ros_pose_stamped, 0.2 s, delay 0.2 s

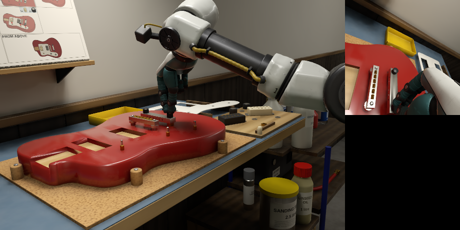R 532 -260 95, 2 -1 -100, 73 -68 2, 0, tips 15 41 124, 23 50 125, 6 48 124, -10 40 61, -21 40 56. Base. Camera 221 414 258, 40 -89 -24, -91 -40 -4
pose: {position: {x: 0.5320, y: -0.2604, z: 0.0945}, orientation: {x: 0.917, y: 0.400, z: 0.007, w: 0.008}}
gripper: {position: 0.0000}
thumb: {thumb_x: 0.0153, thumb_y: 0.0409, thumb_z: 0.1242}
index: {index_x: 0.0235, index_y: 0.0496, index_z: 0.1253}
middle: {middle_x: 0.0064, middle_y: 0.0480, middle_z: 0.1239}
ring: {ring_x: -0.0097, ring_y: 0.0400, ring_z: 0.0613}
little: {little_x: -0.0214, little_y: 0.0396, little_z: 0.0557}
base: {forward: 0.0000, left: 0.0000, turn_left: 0.000}

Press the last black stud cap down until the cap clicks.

pose: {position: {x: 0.5335, y: -0.2612, z: 0.0938}, orientation: {x: 0.917, y: 0.399, z: 0.007, w: 0.008}}
thumb: {thumb_x: 0.0162, thumb_y: 0.0517, thumb_z: 0.1207}
index: {index_x: 0.0221, index_y: 0.0443, index_z: 0.1235}
middle: {middle_x: 0.0051, middle_y: 0.0435, middle_z: 0.1224}
ring: {ring_x: -0.0097, ring_y: 0.0406, ring_z: 0.0578}
little: {little_x: -0.0209, little_y: 0.0404, little_z: 0.0523}
base: {forward: -0.0001, left: -0.0001, turn_left: 0.000}
